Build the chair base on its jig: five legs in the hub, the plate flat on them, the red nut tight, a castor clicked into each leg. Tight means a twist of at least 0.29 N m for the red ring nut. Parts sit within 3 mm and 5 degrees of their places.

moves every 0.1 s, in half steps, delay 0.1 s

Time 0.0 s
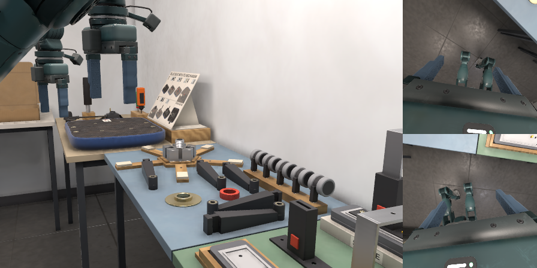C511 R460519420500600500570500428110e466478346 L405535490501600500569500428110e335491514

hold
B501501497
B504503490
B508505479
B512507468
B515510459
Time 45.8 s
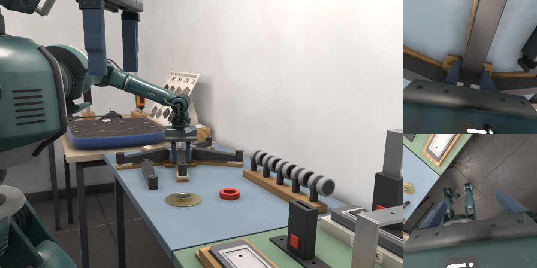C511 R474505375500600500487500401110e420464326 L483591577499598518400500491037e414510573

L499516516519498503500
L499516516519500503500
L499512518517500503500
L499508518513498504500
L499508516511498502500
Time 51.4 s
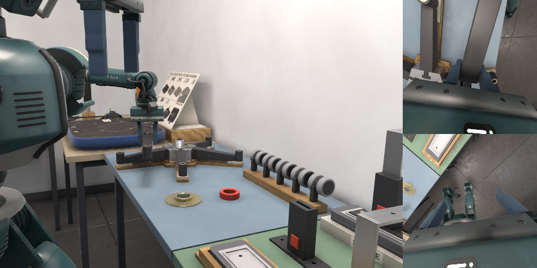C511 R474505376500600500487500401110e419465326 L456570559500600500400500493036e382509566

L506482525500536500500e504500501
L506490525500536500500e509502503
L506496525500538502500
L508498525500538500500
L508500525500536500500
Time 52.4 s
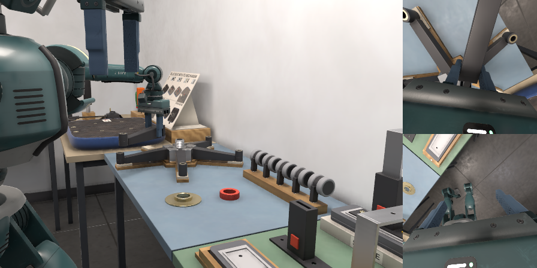C511 R474505376500600500487500401110e420464326 L460567574500600500420500559036e385509568

L506498525500536500500
L506500525500538500500
L508500525500538500500
L508498525498536500500
L506498525498536500500
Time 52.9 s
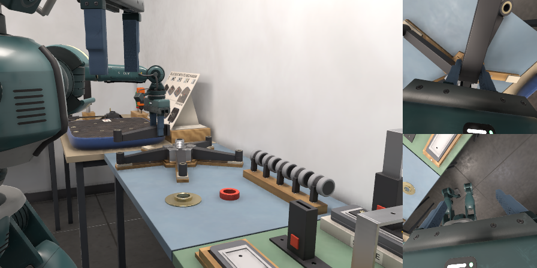C511 R474505376500600500487500401110e420464326 L462567581500600500445500584036e388509569

L506498525500538500500
L506498525500538500500
L506500525500536502500e513504504
L506500525500536502500e513506504
L506498525500538500500e513506504
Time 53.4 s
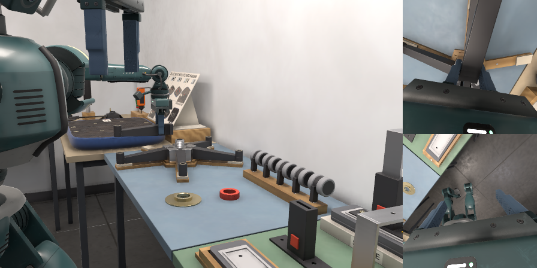C511 R474505376500600500487500401110e420464326 L463567588500600500477500597036e391510570

L506498525500538500500
L506500525500538500500
L508500525500536500500
L508498525500536500500
L506498525500538502500
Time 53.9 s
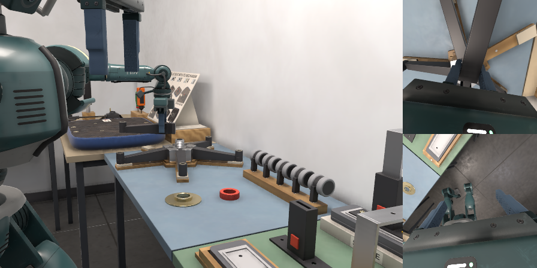C511 R474505376500600500487500401110e420464326 L465567594500600500509500600036e393510570

L506498525500538502500
L506500525500536500500
L506500525500536500500e515508504
L506498525500538500500
L506500525500538500500
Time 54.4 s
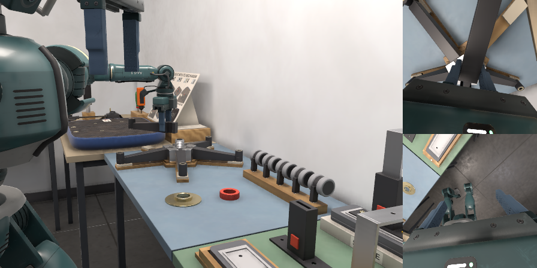C511 R474505376500600500487500401110e420464326 L467567602500600500547500588036e398511571

L506502525500538500500
L508510525500538500500
L506520523500534500500
L505540517500526500500
L502556512502516502500
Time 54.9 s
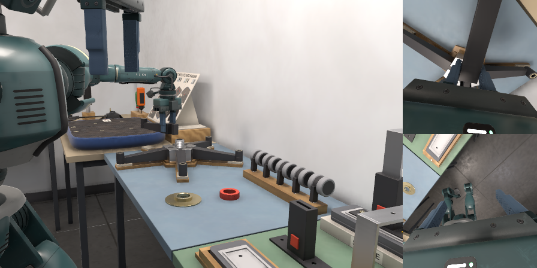C511 R474505376500600500487500401110e420464326 L469572608500600500572500569036e403511572

L501540506
L500512500500502500500
hold
hold
L498502500
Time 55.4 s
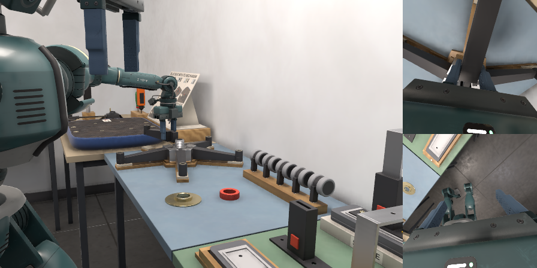C511 R474505376500600500487500401110e420464326 L469577609500600500575500566036e404511572

L496506499502500502500
L496506499
L498506500
L500510500
L502516500e500508500
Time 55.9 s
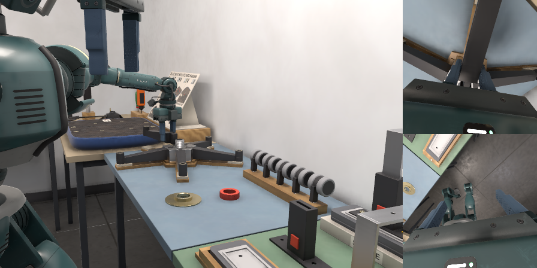C511 R474505376500600500487500401110e420464326 L468580609499600501575500566036e404511572

L500524500
L500534500
L500538500
L500536500
L500524500
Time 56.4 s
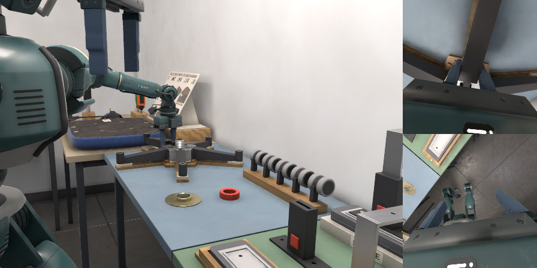C511 R474505376500600500487500401110e420464326 L468589609499600501575500567036e406512573

L500512500
L500504500
hold
L500500500
hold
L500502500500500500517
hold
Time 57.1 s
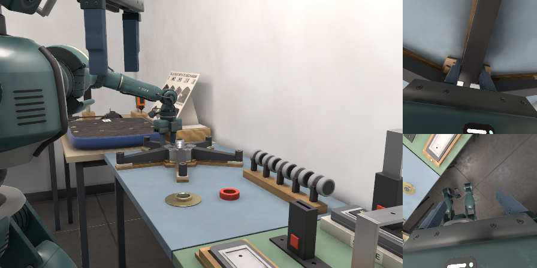C511 R474505376500600500487500401110e420464326 L468591609500600500575500566040e406512573

L500500500
hold
L500494500
L500466500
L500436498
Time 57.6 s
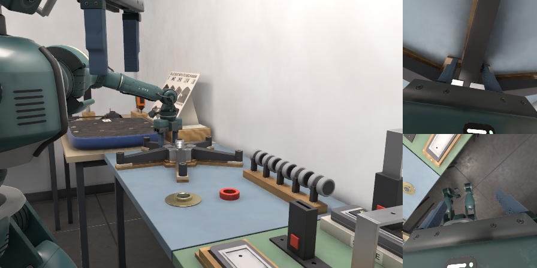C511 R474505376500600500487500401110e420464326 L468588609500600501575500566053e406512572

L500414490500498500500
L504410475500492500500e477500497
L510428448500482500500
L516454421500474500516
L517478404500468502500
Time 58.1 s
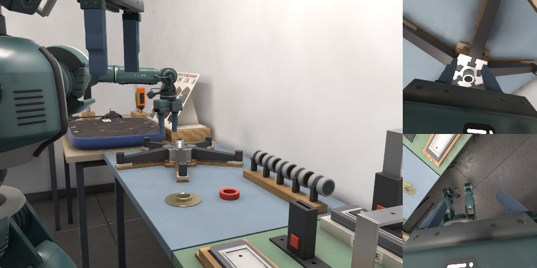C511 R474505376500600500487500401110e420464326 L470568598500600501566499575057e400511572

L519494400500466502500
L520500398500466500500e504504501
L520500396500466500500e506506501
L520500396498464498500e519506503
L520502398498464500500
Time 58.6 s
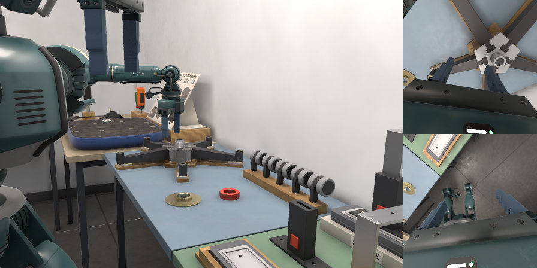C511 R474505376500600500487500401110e420464326 L476567570500600501539500592069e401511572

L521502400500466500500
L520502398500466500500
L520500398500466498500
L520500398498466498500
L520500398498464500500
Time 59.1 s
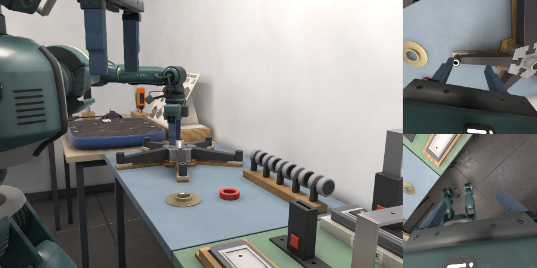C511 R474505376500600500487500401110e420464326 L481567542500600500508500600069e413511573

L520500398500464500500
L520502398500466500500
L520502398498466500500
L520506398498464498500
L521514400500466498500
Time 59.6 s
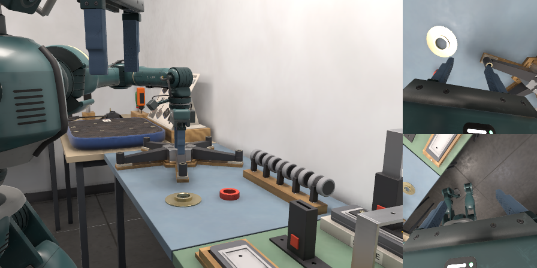C511 R474505376500600500487500401110e420464326 L487568514500600500476500597069e436514569

L518532408500468500500e588510466
L516550421500472500500
L512562447500482498500
L506564473498490500500
L501540492
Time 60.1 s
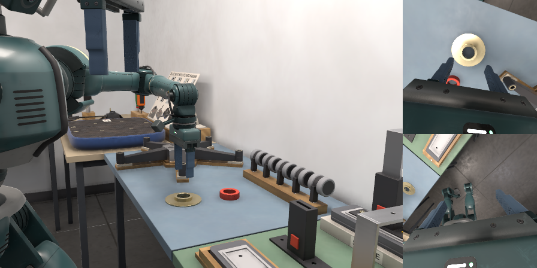C511 R474505376500600500487500401110e420464326 L490581496500600500457499590069e453518561

L500514498
hold
hold
L498530498
L495558497500502498500
